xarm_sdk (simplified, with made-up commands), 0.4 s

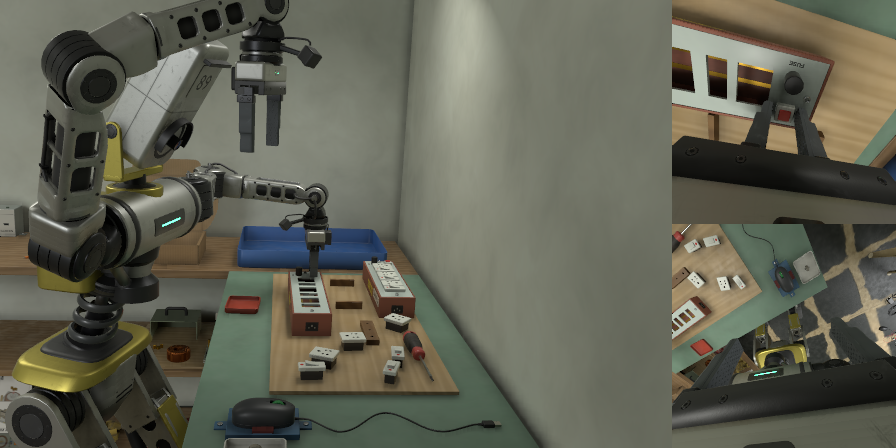R 323 -110 1292, 0 0 -100, 0 -100 0, 110. L 250 566 880, 0 0 -100, -32 95 0, 29. Base. Camera 660 -1086 1390, -20 95 -22, 97 22 5
right.set_servo_cartesian([323.3, -110.0, 1291.5, 180.0, 0.0, -0.1])
right.set_gripper_position(850)
left.set_servo_cartesian([249.7, 566.2, 880.1, 179.9, 0.0, -161.6])
left.set_gripper_position(222)
base.move(0.0, 0.0, 0.0)

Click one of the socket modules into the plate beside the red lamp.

right.set_servo_cartesian([323.2, -110.1, 1291.4, 180.0, 0.0, 0.0])
left.set_servo_cartesian([266.7, 554.6, 920.3, 179.9, 0.2, -158.0])
left.set_gripper_position(268)
